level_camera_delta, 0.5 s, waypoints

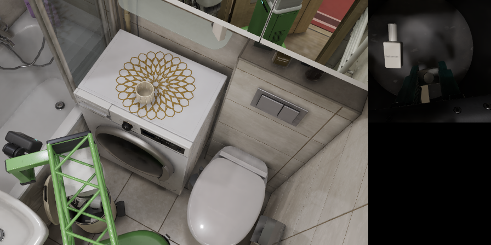R -385 2233 466, -11 99 4, -25 -7 97, 31. Camera 2324, 6 90 43, 100 -6 0

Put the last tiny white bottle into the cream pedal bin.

R500501499500500500490
